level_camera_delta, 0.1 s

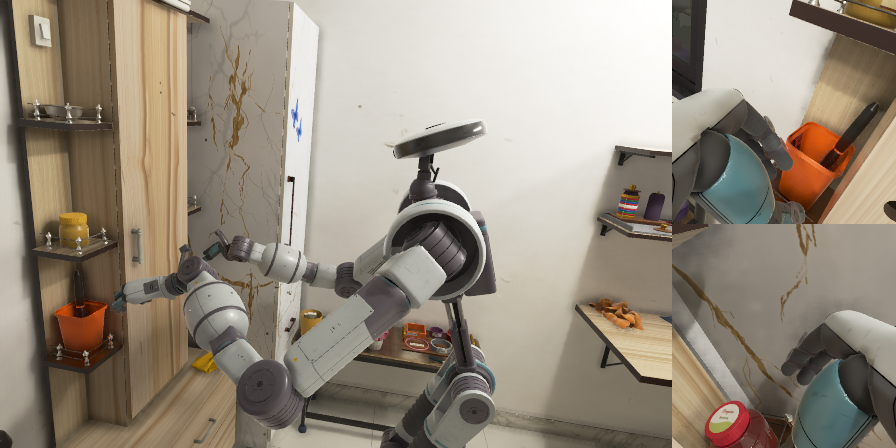R -498 640 1685, -81 58 10, 8 -7 99, 92, tips 21 2 153, 30 114 155, 6 114 154. L -556 601 1177, -51 67 54, 76 6 65, 36, tips 22 -30 153, 30 -86 154, 6 -86 154. Base. Camera 1629, 2 26 97, 100 -8 0

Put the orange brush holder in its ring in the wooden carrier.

R471519507502502501513t500493500i500507500m500506500 L481499502496519499501t500500500i500500500 B500500500
